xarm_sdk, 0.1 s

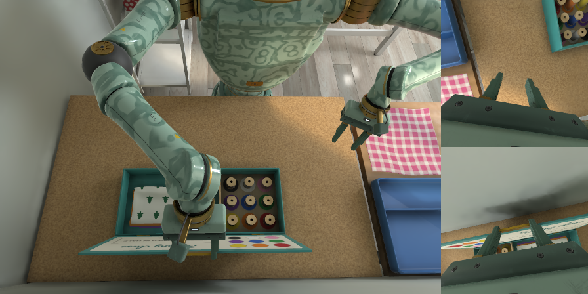R 709 -182 269, 54 -1 -84, 0 -100 1, 60. L 411 243 143, 34 -17 -93, -43 -90 1, 48. Base. Camera 706 -149 842, -37 3 -93, 1 100 3
right.set_servo_cartesian([708.8, -181.7, 268.6, 179.6, -32.4, 0.1])
right.set_gripper_position(462)
left.set_servo_cartesian([410.7, 242.7, 143.2, 179.6, -22.3, -25.3])
left.set_gripper_position(373)
base.move(0.0, 0.0, 0.0)

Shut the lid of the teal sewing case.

right.set_servo_cartesian([706.0, -182.6, 267.0, 179.1, -32.2, 0.4])
right.set_gripper_position(391)
left.set_servo_cartesian([411.0, 242.6, 143.1, 179.6, -22.3, -25.3])
base.move(0.1, 0.1, 0.0)
